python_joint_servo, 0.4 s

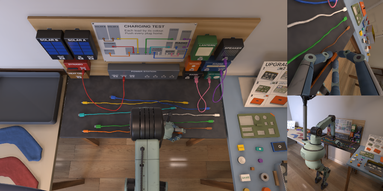R joints -7 51 116 95 -56 55, 391 -153 778, 7 -81 -58, -84 -36 40, 18, tips 0 -16 146, 15 9 146, -15 9 146. Torso joints 263. Base. Camera 172 38 1877, 35 3 -94, 9 -100 1
arm.servo_j([-0.117, 0.883, 2.032, 1.656, -0.970, 0.964])
arm.gripper.move(0.018)
arm.move_thumb(0.000, -0.016, 0.146)
arm.move_index(0.015, 0.009, 0.146)
arm.move_middle(-0.015, 0.009, 0.146)
torso.move(0.263)
base.move(0.000, 0.000, 0.000)

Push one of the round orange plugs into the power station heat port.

arm.servo_j([-0.117, 0.890, 2.029, 1.653, -0.968, 0.969])
arm.gripper.move(0.000)
arm.move_thumb(0.000, -0.009, 0.143)
arm.move_index(0.005, 0.003, 0.142)
arm.move_middle(-0.005, 0.003, 0.141)
